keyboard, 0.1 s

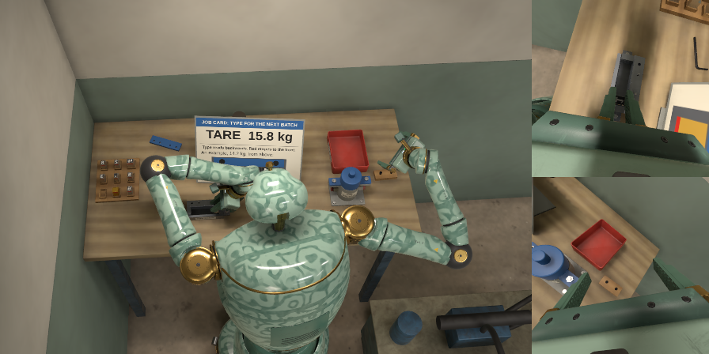R 456 1645 1051, -29 70 66, 57 -42 70, 110. L -134 1776 899, -56 83 -4, -7 0 100, 16. Base. Camera 1841, 2 87 50, 100 -2 0

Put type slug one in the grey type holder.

L> f6 x7
